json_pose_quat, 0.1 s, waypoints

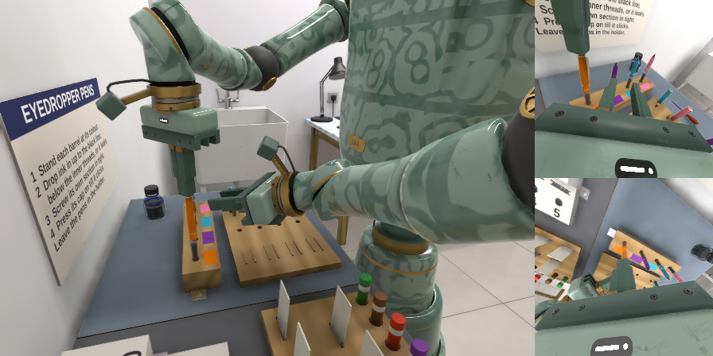R 471 67 179, 0 0 -100, 67 -75 0, 0. L 416 23 128, 72 -63 -29, -65 -76 1, 26. Base. Camera 451 496 367, -23 -89 -39, -97 25 0
{"right": {"position": [0.471, 0.067, 0.179], "rotation": [0.002, 0.934, 0.356, -0.001], "gripper": 0.000}, "left": {"position": [0.416, 0.023, 0.128], "rotation": [0.212, 0.755, -0.277, 0.556], "gripper": 0.026}, "base": [0.000, 0.000, 0.000]}

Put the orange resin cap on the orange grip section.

{"right": {"position": [0.471, 0.066, 0.165], "rotation": [0.005, 0.935, 0.355, 0.000]}}
